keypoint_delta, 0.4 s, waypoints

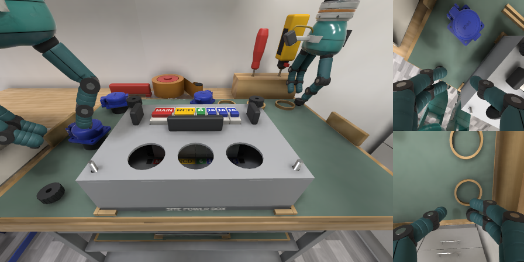R 273 150 372, 0 100 -1, 2 1 100, 33, tips 0 -26 145, 12 24 147, -12 25 147. L -174 106 154, 1 100 0, 86 -1 51, 33, tips 0 26 145, 12 -25 146, -12 -25 146. Base. Head 0 37. Camera 217, 0 60 80, 100 0 0

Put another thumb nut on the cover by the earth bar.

R529517522502500506499500497t500500500i500500500m500500500 L476557463483500521514500478t500500500i500500500m500500500 B500500500 E500499
